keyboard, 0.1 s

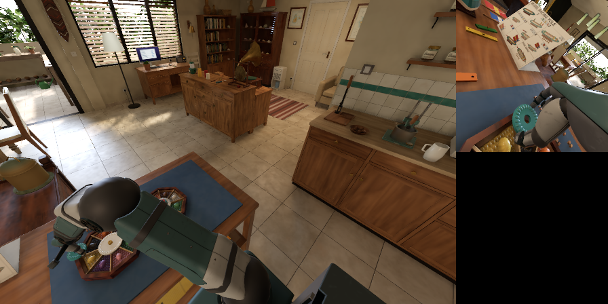R -596 705 280, 0 100 0, -96 0 26, 37, tips 15 11 125, 15 83 125, 7 44 68. Base. Camera 1650, 0 61 79, 100 0 0

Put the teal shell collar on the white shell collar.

> d19 w10 e1 x15
